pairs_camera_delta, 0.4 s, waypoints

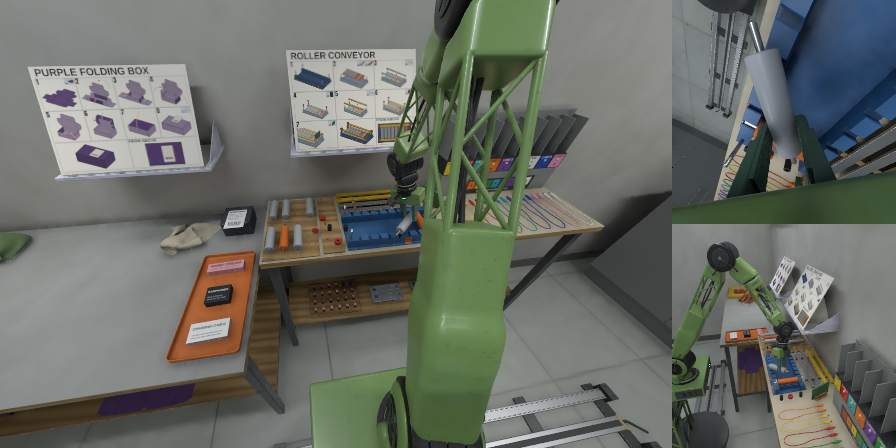R 287 -18 871, 26 77 58, -73 -24 64, 31. Base. Camera 627, 0 -75 -66

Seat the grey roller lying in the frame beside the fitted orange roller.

position x=+11 y=-7 z=+6 rotation rx=-4.7 ry=-5.7 rz=-15.5 grip=-9 | base forward=+0 left=+0 turn_left=+0.0
